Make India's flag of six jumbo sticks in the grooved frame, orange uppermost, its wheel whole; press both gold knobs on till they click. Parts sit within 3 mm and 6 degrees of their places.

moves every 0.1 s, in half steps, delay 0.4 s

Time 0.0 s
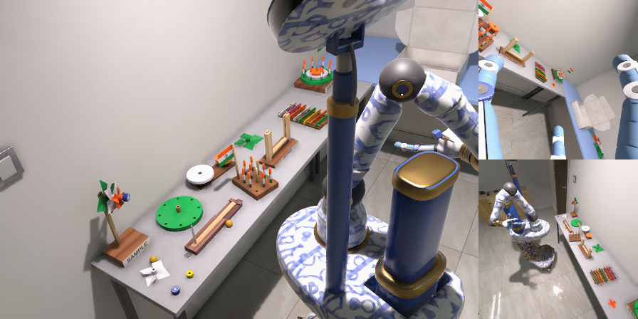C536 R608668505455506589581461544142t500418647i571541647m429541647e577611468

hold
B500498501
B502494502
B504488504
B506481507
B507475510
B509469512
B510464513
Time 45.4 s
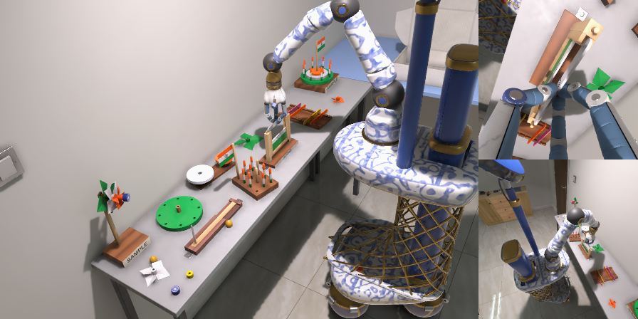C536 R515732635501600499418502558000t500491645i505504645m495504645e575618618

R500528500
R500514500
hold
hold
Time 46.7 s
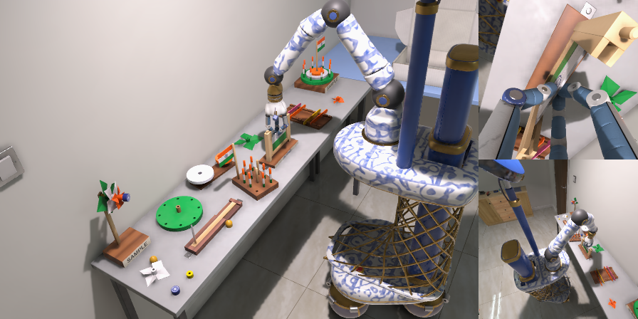C536 R515744635501600499418502557002t500489646i506505646m494505646e569622621

R502484501t500495501
R502464501500502500500t500499501m496501501
R508438509i502501501
R517418521500502500500t500501500m499501500
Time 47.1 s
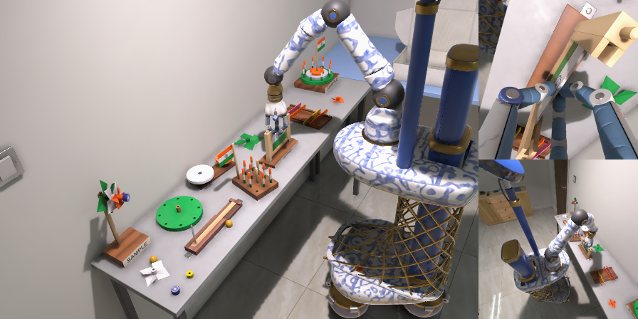C536 R515744635501600499418502557008t500486646i509506645m491506645e569622621

R535420539500502500500
R552436560501504498500
R566462575501504498500
R571486582500504500500
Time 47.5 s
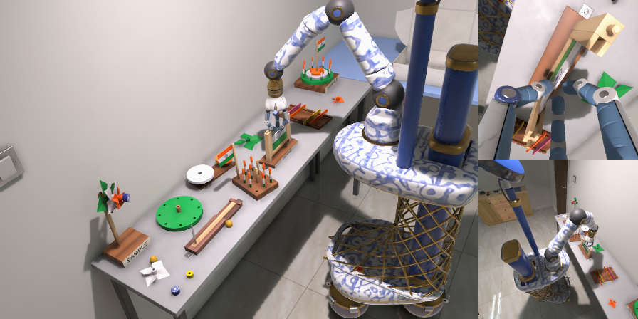C536 R517734637501600499419501558016t500483647i513508646m486508647e577617618

R573506583
R573520583501502498500
R569534581503504500500
R566544578503504500500
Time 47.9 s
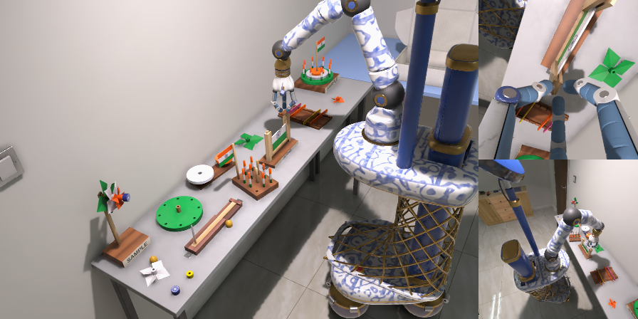C536 R529723650501600499420501560016t500483647i514508647m486508646e587613618

R563554573503504500500
R561562569
R559566568501504498500
R558566566
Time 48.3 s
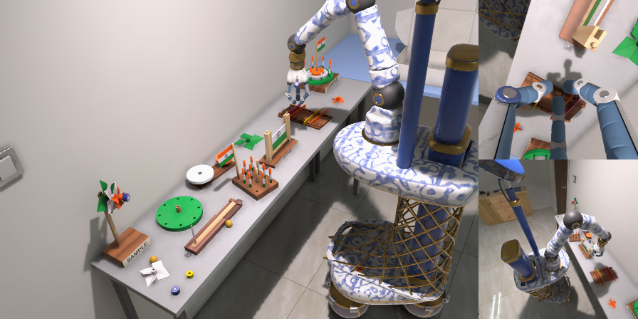C536 R545728667500600499422501562016t500483647i514508647m486508646e590614625

R554568564502504501500
R549568555
R535556539503502500500
R523542525503502500500
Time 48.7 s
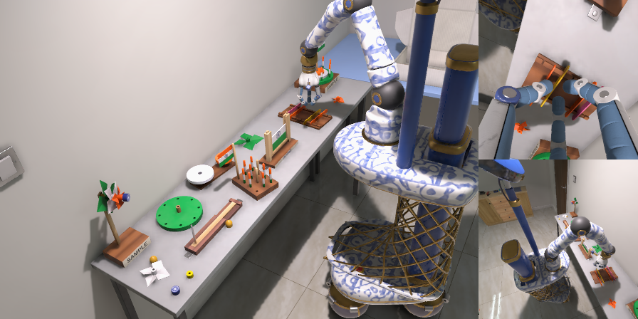C536 R558742682501600499423501564016t500483647i514508647m486508646e590621638

R510524513
R504508505
hold
hold
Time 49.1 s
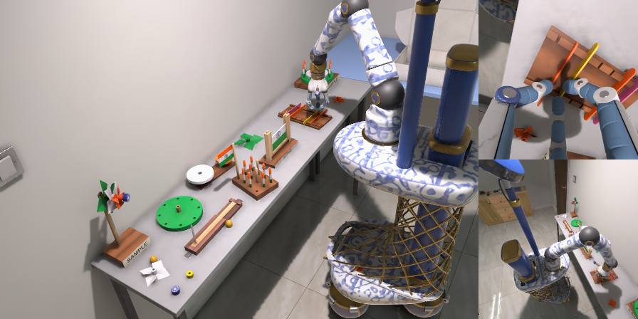C536 R568755692500600500424501566016t500483647i514508647m486508646e591629649

hold
hold
R497512498
R495526496
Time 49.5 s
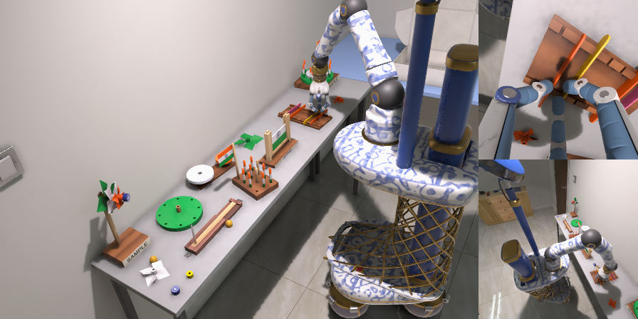C536 R569757694500600500425500566016t500483647i514508647m486508646e591629649

R497528498
R500526497
R500522500
R500520500
R500512500
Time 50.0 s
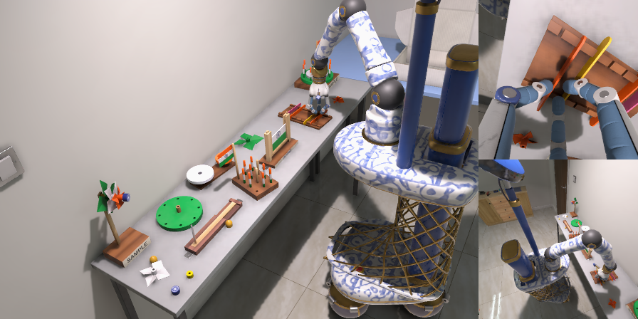C536 R568761693500600500425500566016t500483647i514508647m486508646e589632651

hold
hold
Rt500503500i498499500m502499500
Rt500505500i496498500m504497500
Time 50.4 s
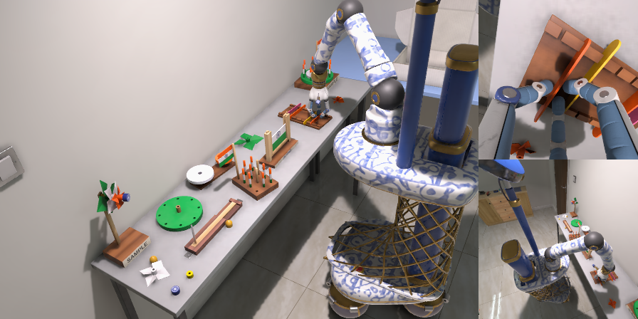C536 R568766693500600500425500566016t500483647i514508647m486508646e588634653

Rt500505500i496497500
Rt500505500i495497500m504497500
Rt500505500i495497500m504498500
Rt500500499i495497500m505497500
Rt500499499i494496499m500500499
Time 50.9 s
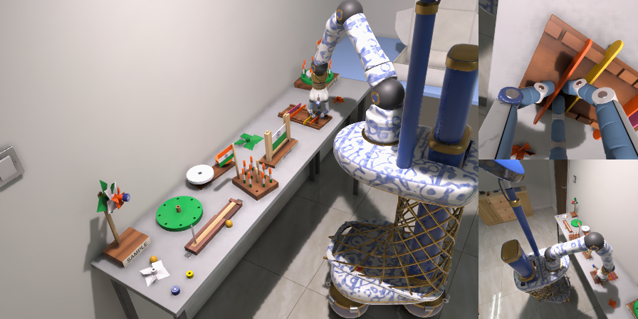C536 R568766693500600500425500566009t500488647i511506647m489506647e588634653

Rt500508496i491494494m508495495
Rt500521490i480488484m520488485
Rt500530481i470482471m531482472
R500498500t500530479i469480468m532480469
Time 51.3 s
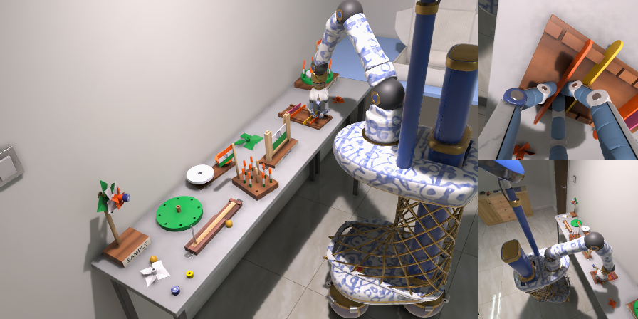C536 R568766693500600500425500566004t500488647i507505648m492505647e588634653

R500484500
R498464499
R495442494500498500500i470479469
R490424487
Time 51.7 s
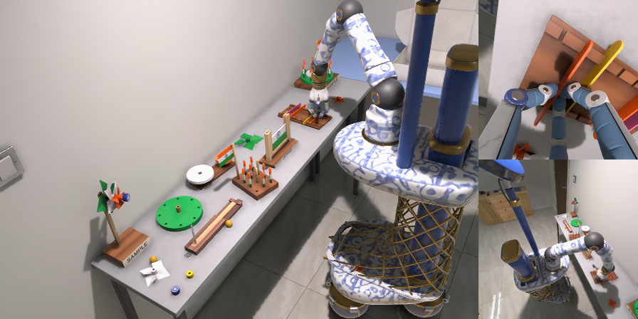C536 R568766693500600500425500566000t500492646i505505646m494505645e588634653

R479412474498496499500
R468406463498496499500
R460408454498496499500
R454412448498496499500
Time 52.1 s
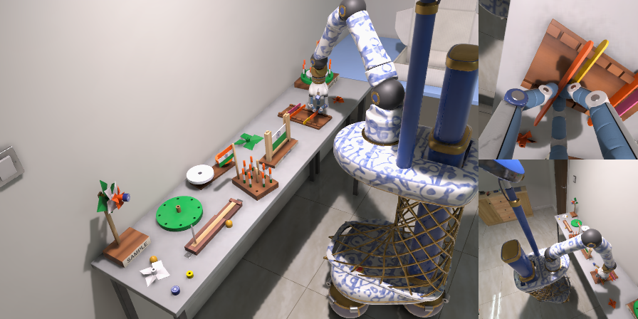C536 R567754692500600501424500565000t500492646i505505646m495505645e590627646

R446422439
R439434431498496499500
R433454424
R429476418498496499500
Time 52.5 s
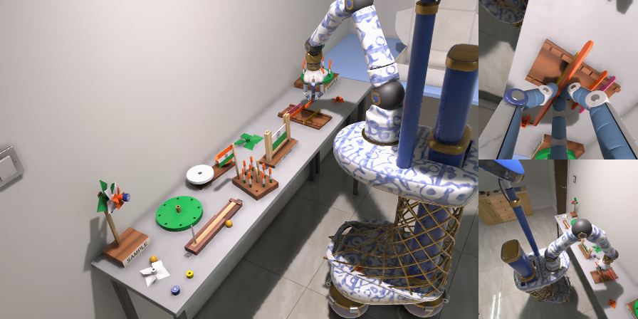C536 R558734682501600500422500563000t500492646i505505646m495505645e592617632

R426490416
R424498415499496502500i471478469
R427500414499496502500e477502490
R427500414
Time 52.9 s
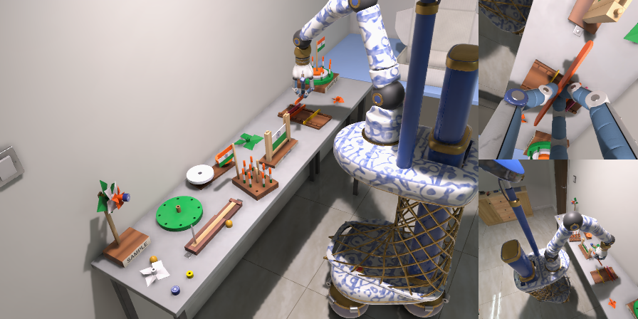C536 R544723666502600501421501561000t500492646i505505646m495505645e591613621

R428504420498496499500
R434508425
R451510442499498502500
R466508462
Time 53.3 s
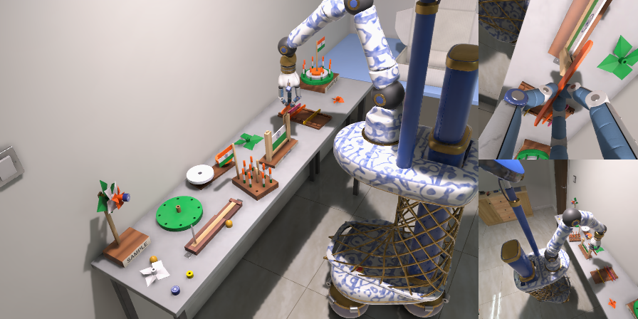C536 R527723648502600501419501559000t500492646i505504646m495505645e585613617

R482504481
hold
hold
R502500501t499528480i471477469m531481470
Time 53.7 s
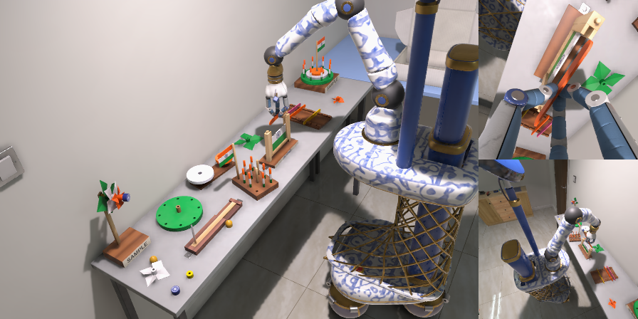C536 R516725636502600501418501558000t500492646i505504646m495505645e578615616

R500504500
R503516500
R503530500
R503534500500502500500
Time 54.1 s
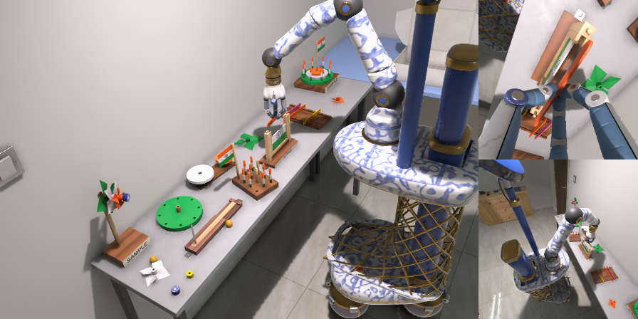C536 R515725635502600501418501558000t500492646i505504646m495505645e578615616

R500530500
R500532500
R502534501
R502534501
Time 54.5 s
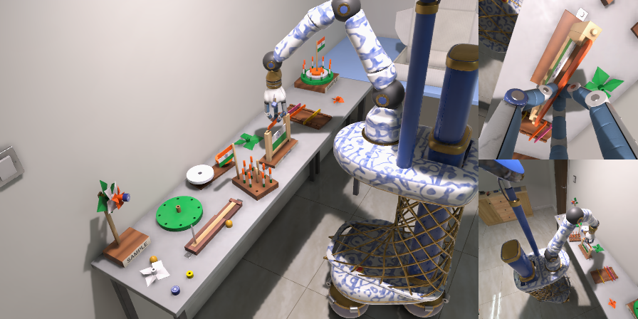C536 R515731635502600500419501558000t500492646i505504646m495505645e576617617

R500528500t499528480i472476469
R500516500t499528480
Rt499528480
Rt499528480
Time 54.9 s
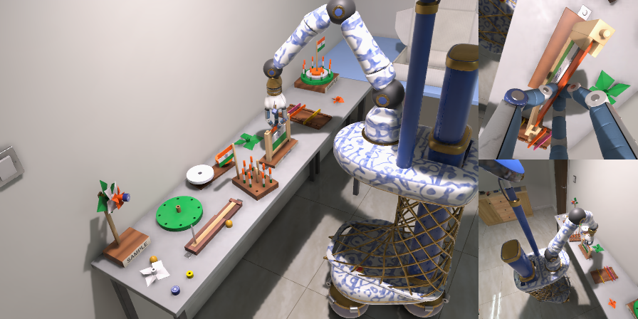C536 R516738635502600500419501558000t500492646i505504646m495505645e572619619

Rt499528480
Rt499522486i477480479m524485479
R500500500t500508496i492492494m509494494
R500502500t500499500i501500500m499500500
Rt500499500i501501500m499501500
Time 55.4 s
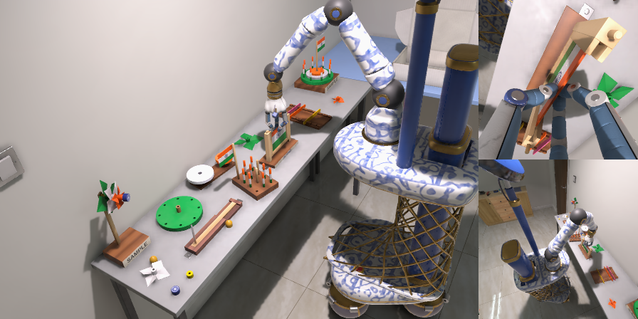C536 R516740635502600501419501558000t500492646i505504646m495504645e571620619

Rt500499500i501501500m499501500
Rt500499499i502500499m499501499
Rt500495500i506502500m496502500
Rt500494500i507502500m495502501
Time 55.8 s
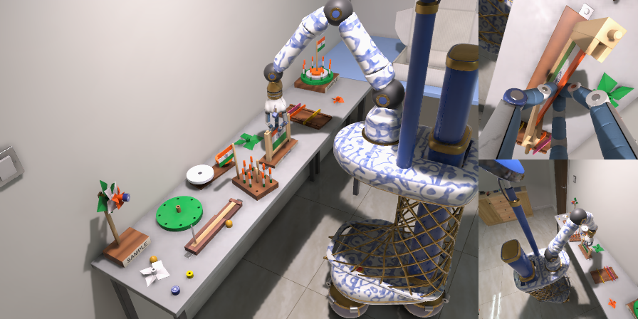C536 R516740635502600501419501558003t500489647i507506647m493506646e571620620

Rm495501501
R500486500t500498500m496501501
R502466501
R505444514
R510426530500502500500
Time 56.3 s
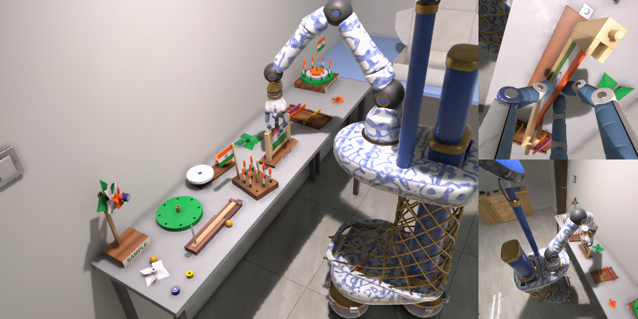C536 R516740635502600501419501558014t500483647i513508646m489508646e571620620

R520430556500504500500m499500500
R532450580
R536476598500502500500
R537496603500504500500
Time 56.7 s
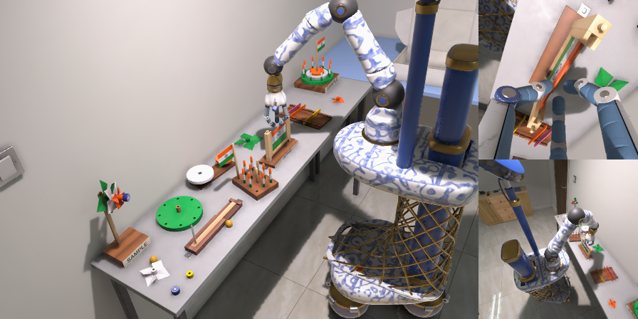C536 R517729638501600501419501559017t500483647i514508646m486509646e577616617

R537510603500504500500
R536522601
R536536598502502501500
R534546594502504501500
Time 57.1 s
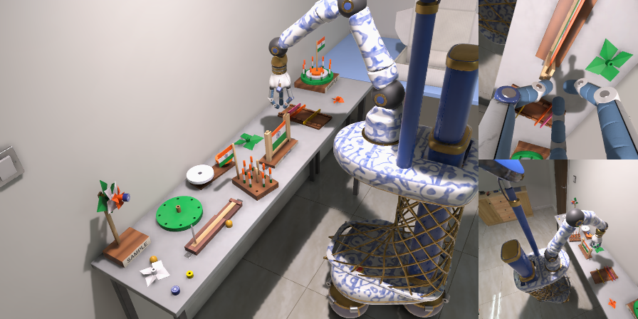C536 R524723657501600500421501561017t500483647i514508646m486509646e583616622

R533554588
R531562584503504500500
R530566583
R528566582502504501500e500552566
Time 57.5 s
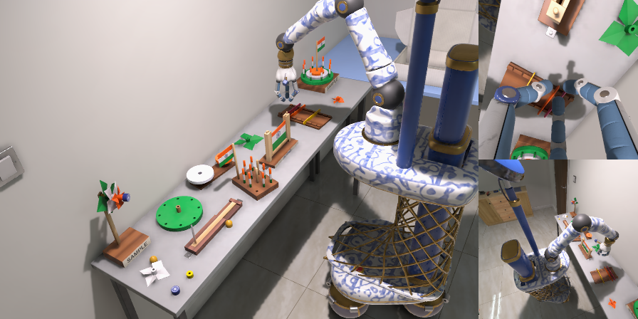C536 R532730678501600499422501562017t500483647i514508646m486509646e582621633

R527568576
R526568568502504501500
R518558552
R512544534
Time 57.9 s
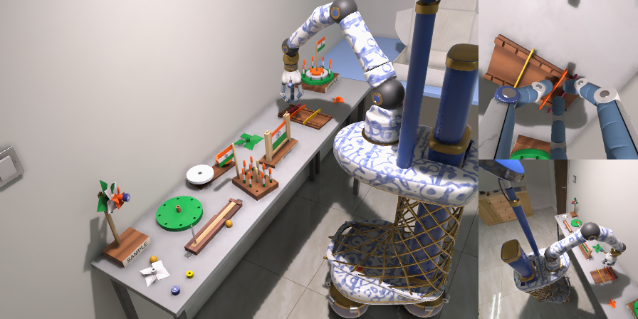C536 R539744697501600500423501564017t500483647i514508646m486509646e581631647

R506526515
R502508504
R500500500
hold
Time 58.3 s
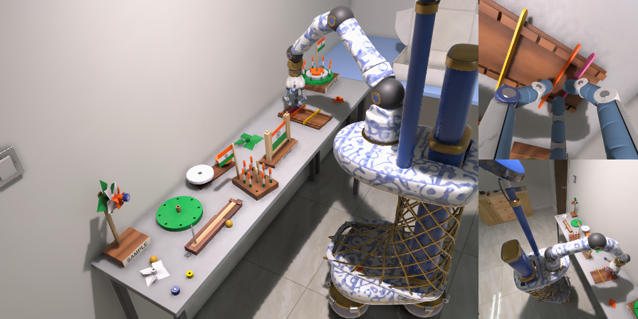C536 R544757708501600499424501565017t500483647i514508646m486509646e581642657

hold
R500510500
R500524503
R500532503
R502532501
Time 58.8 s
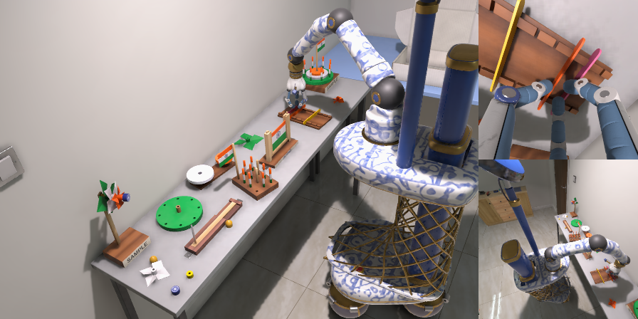C536 R544758709500600500424500565017t500483647i514508646m486509646e580643658

R500520500
hold
R500500500
hold
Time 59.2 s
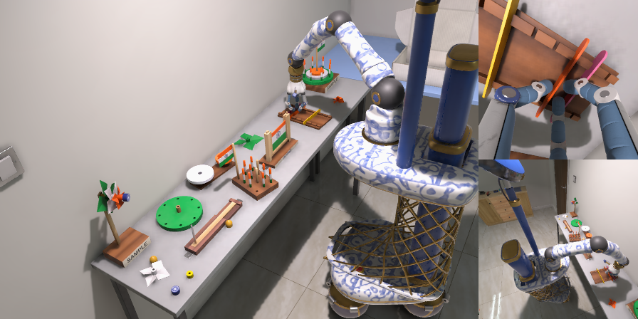C536 R545764709500600500424500565017t500483647i514508646m486509646e579646660

R500500500t500501500i499500500
Rt500505500i496498500m504498500
hold
Rt500505500i496498500m504497500
Rt500505500i496497500m504497500
Rt500505500i496497500m504497500
Rt500500499i495497500m505497500
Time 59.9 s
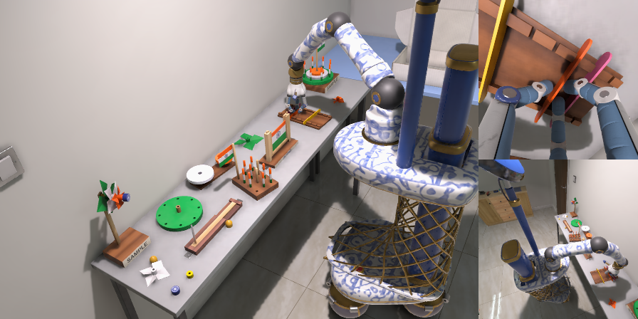C536 R545765709500600500424500565013t500486647i512507647m487508647e579647660

Rt500499499i495497499m505497499
Rt500504498i497498498m504498498
Rt500517492i484490488m516490488
Rt500527484i473483476m527483476
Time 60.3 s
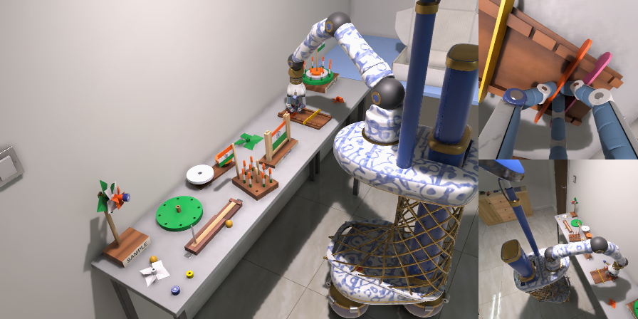C536 R545765709500600500424500565006t500489647i509506647m490506647e579647660

Rt500531478i467479467m532480467
Rt500529479i468479468m531480469
R500488500i469479469
R500472500m532480469
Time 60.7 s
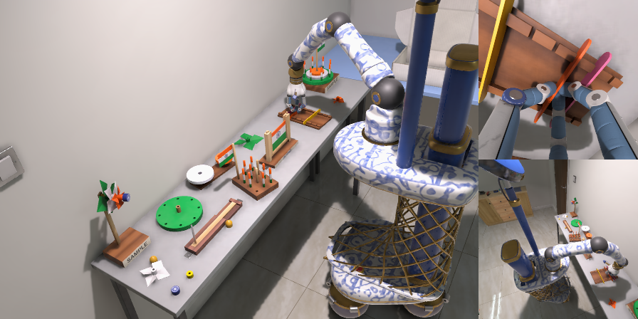C536 R545765709500600500424500565000t500491646i506505646m494505646e579647660

R499448494t500528480
R496428489500498500500
R491414473i468480468
R482408454498496499500
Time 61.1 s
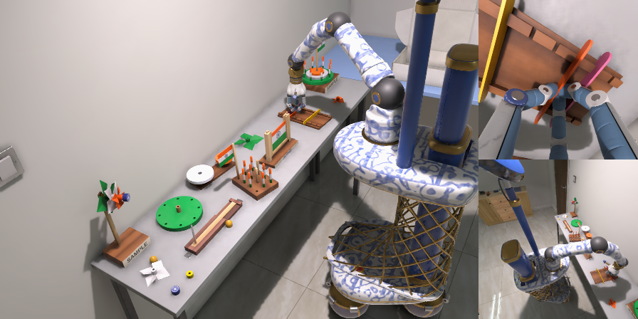C536 R545763709500600500424500565000t500492646i505504646m495505645e580645659

R479408439
R476412432498496499500
R471420423498496499500
R467432415498496499500
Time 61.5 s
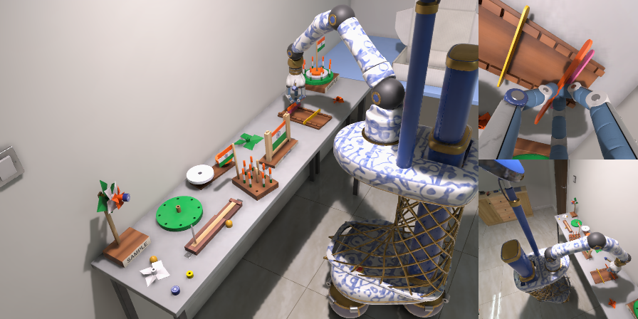C536 R543747705500600500424500565000t500492646i505505646m495505645e582634651

R464452405
R462470398498496499500
R462486395
R460496394498496499500
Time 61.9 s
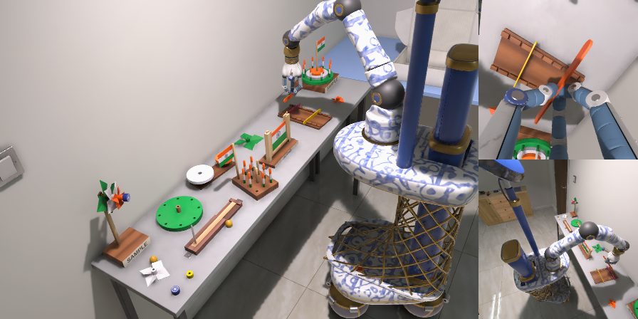C536 R537729690500600500422500563000t500492646i505505646m495505645e584622637

R460500394498496499500
R460500394498496499500
R462502395
R464506402498498499500
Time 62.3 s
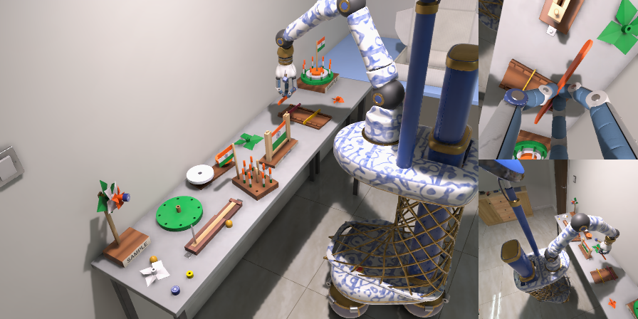C536 R528723668501600501420500561000t500492646i505505646m495505645e583617625

R471508423498496499500
R480510444
R490508470
R496504489
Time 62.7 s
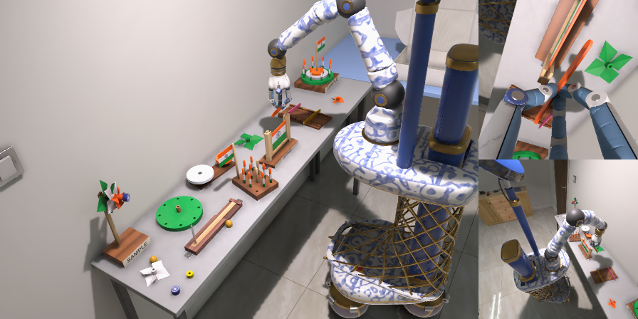C536 R519724645502600501419501559000t500492646i505505646m495505645e580615617

R498500499499500502500
hold
hold
R499510502
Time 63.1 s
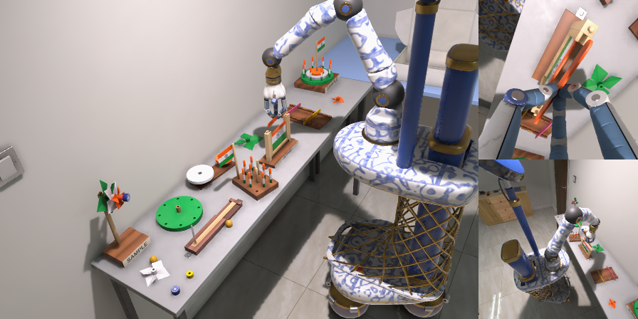C536 R515725635502600501418502557000t500492646i505505646m495505645e578615615

R499526502502502497500
R500534500
R500530500
R501526498
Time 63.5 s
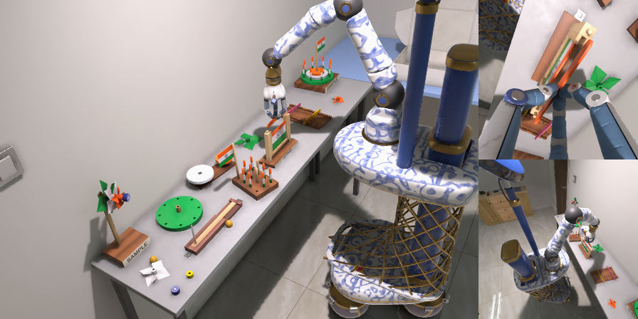C536 R515726635502600500418501557000t500492646i505505646m495505645e577616616

R500526500
R500520500
R500520500i469480469
hold
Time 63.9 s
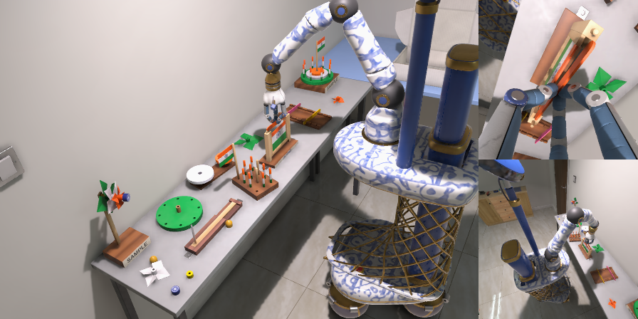C536 R515732635503600501419502558000t500492646i505505645m495505646e574618617

hold
R500510500
R500502500500500500500
R501500498500498500500
